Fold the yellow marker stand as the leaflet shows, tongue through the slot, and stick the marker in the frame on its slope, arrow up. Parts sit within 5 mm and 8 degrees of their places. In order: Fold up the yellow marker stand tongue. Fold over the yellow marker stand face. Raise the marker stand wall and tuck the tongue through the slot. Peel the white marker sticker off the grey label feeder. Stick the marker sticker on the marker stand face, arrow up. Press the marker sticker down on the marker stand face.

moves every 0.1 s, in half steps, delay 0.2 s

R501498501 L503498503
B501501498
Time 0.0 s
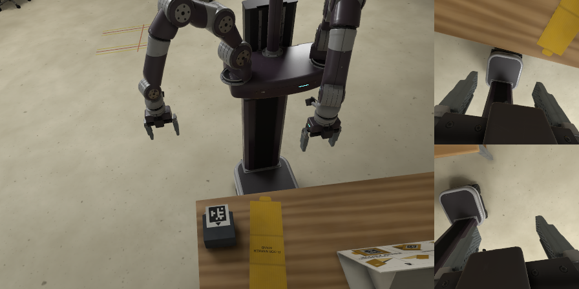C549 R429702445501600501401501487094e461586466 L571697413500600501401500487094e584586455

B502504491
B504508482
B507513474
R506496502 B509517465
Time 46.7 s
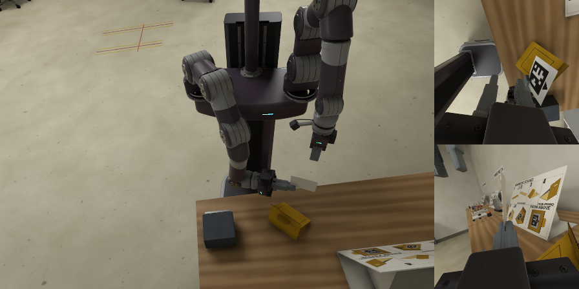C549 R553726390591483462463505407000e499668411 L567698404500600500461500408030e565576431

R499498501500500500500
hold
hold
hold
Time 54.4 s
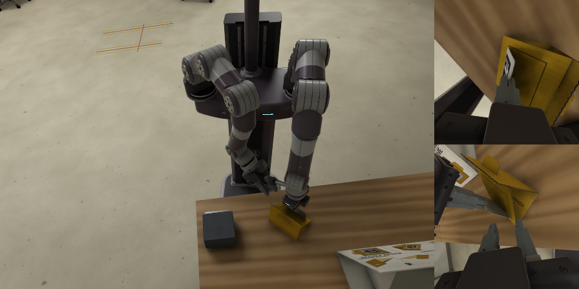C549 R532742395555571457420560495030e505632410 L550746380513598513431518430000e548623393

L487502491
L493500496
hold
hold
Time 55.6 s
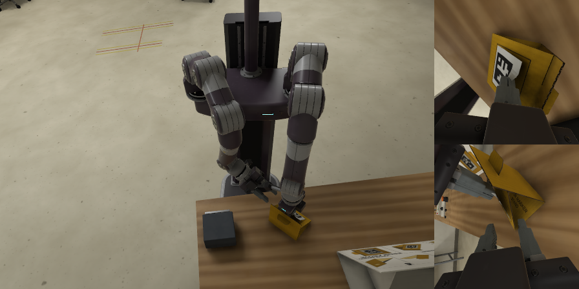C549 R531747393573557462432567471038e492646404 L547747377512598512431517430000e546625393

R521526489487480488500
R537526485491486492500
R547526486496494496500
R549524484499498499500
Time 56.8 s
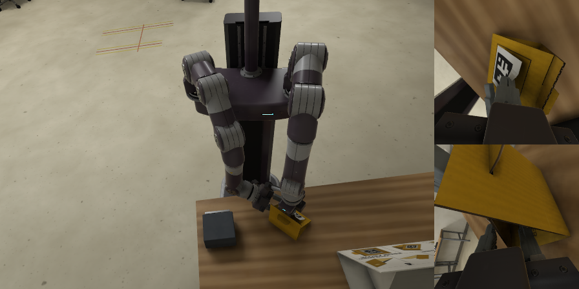C549 R546759386587541472450570449038e493667406 L547747377512598512431518430000e546625393

hold
R497500500500502500500
hold
hold
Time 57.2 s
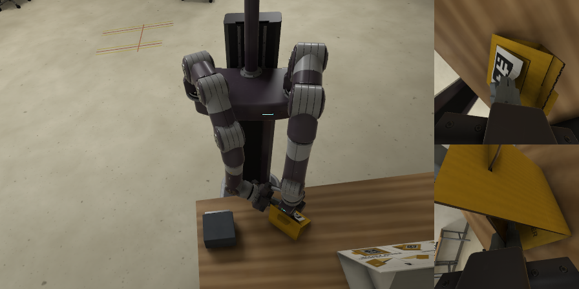C549 R546759386587541472451570448005e493667406 L546747376512599512431517430000e546625393

L502496504501500499514
hold
R499498501
hold
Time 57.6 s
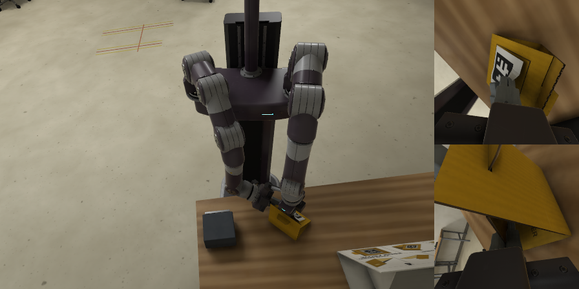C549 R546759386587541472451570448005e493667406 L547747376512599512431517429005e546625393

L499496501
L499486501
L497474500
L500464500495500506500
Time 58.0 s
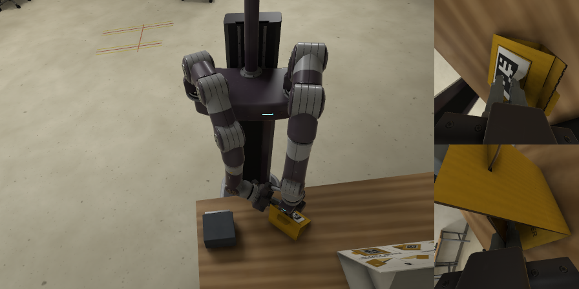C549 R546759386587541471450570449005e493667406 L547747377513598512431518430014e546625393

L504460496488502511500
L510474498485502516500
L513492501484500518500
L510498501489500509500
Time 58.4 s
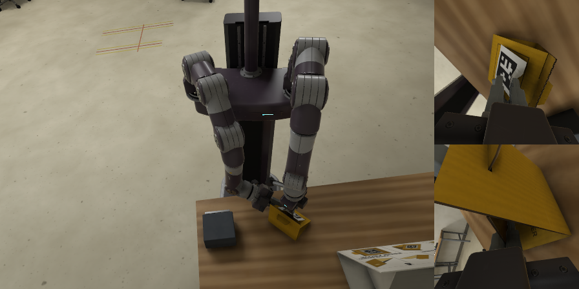C549 R545759386587541472450570449005e493667406 L547741376510599509430513429014e548617395

hold
L499498501500500500500
hold
hold
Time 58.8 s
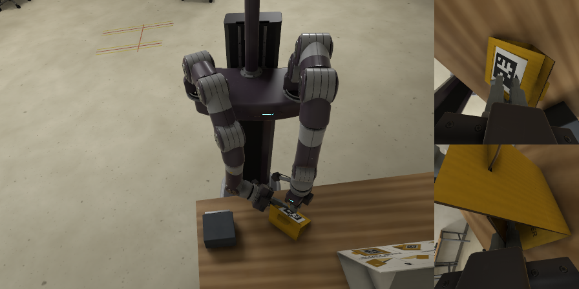C549 R546759386587541472450570449005e493667406 L549739376501600500429500429014e552615396

L500512506
L503526508
L505532507
L505532507
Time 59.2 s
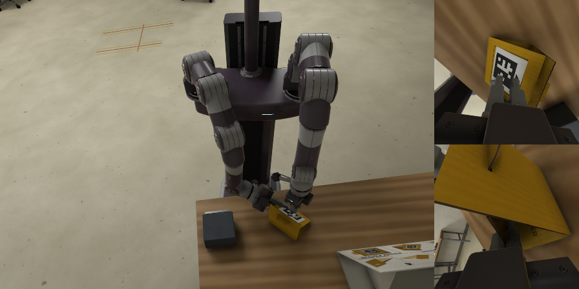C549 R546759386587541472450570449005e493667406 L549741376500600500429500429014e552616395

L503532505
L502528507
L500518503
L499510501
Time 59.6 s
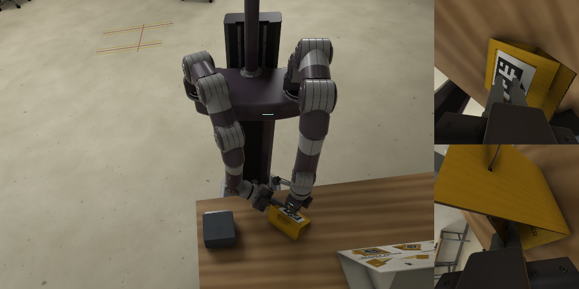C549 R546759386587541472450570449005e493667406 L550748377500600500429501429014e553623393

L499508501
L499506501
hold
hold
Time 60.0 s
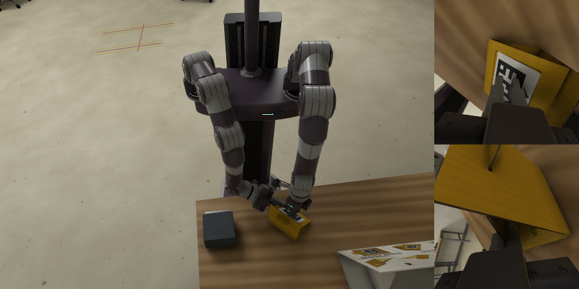C549 R546760386587541472450570449005e493667406 L550752377500600500429500429014e552626392

R500496500499500499517
hold
hold
hold
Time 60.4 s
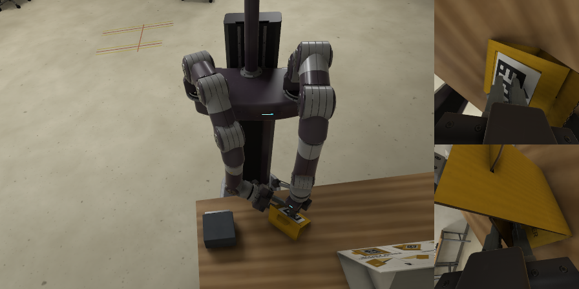C549 R546759386587540471451571449022e493667406 L550752377500600500429500429014e552626392

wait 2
R490496505
R478490510
R463482515
R446474519
R439466521
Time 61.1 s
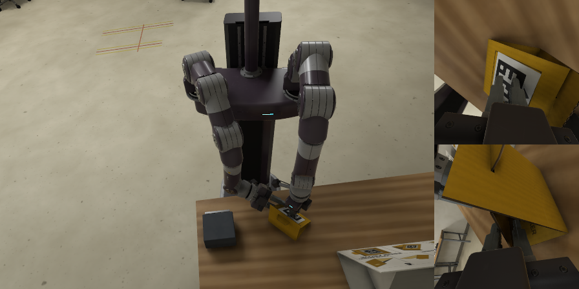C549 R543758387587540471450570449022e491666405 L550752377500600500429500429014e552626392

R440460522500498500500e445462478
R445454520 L503496505
R453444517500500500500 L506484508
R464444513500500500534 L514490515
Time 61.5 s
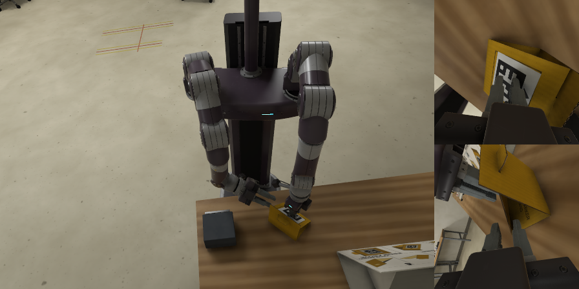C549 R531751391587541471450570449022e480659401 L550752377500600500429500429014e552626392

R477450511 L523514526
R486466506 L521530524
R495484503 L512534513
L506530505
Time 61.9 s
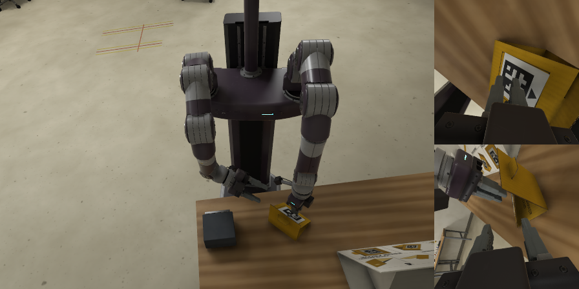C549 R523741393586541471450570449049e472648400 L552751379500600500430500429014e555626393

L501518501
L500508503
hold
L500488503
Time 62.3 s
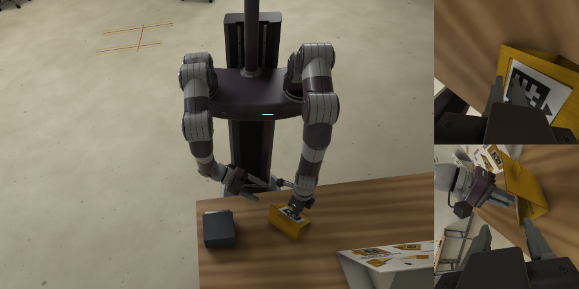C549 R522738394587541472450570449056e470646400 L555759382500600500430500429014e556632392

L500472503
L499454501
L497438500
L496430502
